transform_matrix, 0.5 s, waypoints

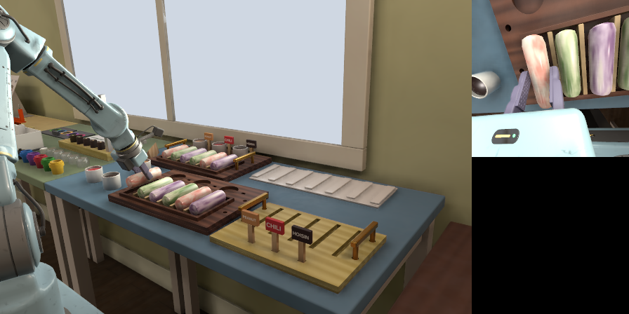R 506 230 69, 48 3 -88, 5 -100 0, 32. Base. Camera -89 -628 415, 72 63 -29, 65 -76 -5
matrix: 0.878 0.049 0.476 0.506 0.041 -0.999 0.027 0.230 0.477 -0.004 -0.879 0.069; gripper: 0.032
base: 0.000 0.000 0.000

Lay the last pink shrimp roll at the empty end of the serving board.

matrix: 0.874 0.058 0.483 0.507 0.049 -0.998 0.030 0.231 0.484 -0.003 -0.875 0.053
